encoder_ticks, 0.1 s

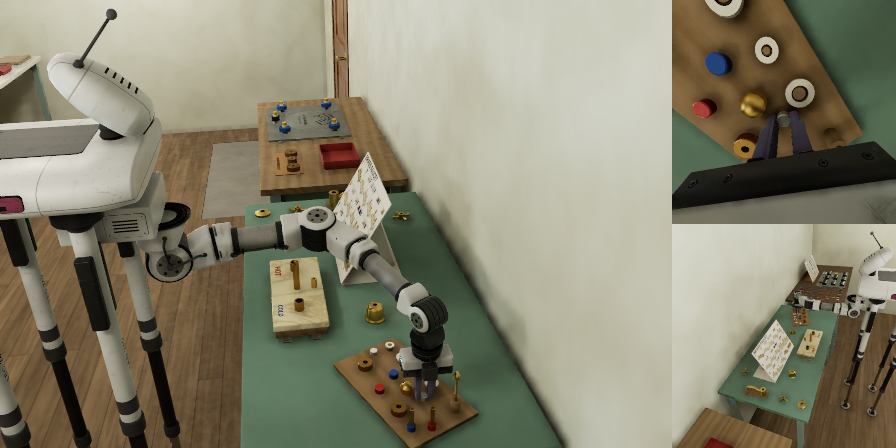R joints -10 95 104 72 81 78 30, 805 -258 29, 0 1 -100, 100 -1 0, 18. Torso joints 673. Base. Camera 508 -1268 1027, 9 88 -47, 99 -12 -3
1933,3123,3236,2866,2972,2938,2392,18,673,0,0,2048

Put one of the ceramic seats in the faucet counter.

1926,3136,3227,2878,2965,2948,2405,8,673,0,0,2048
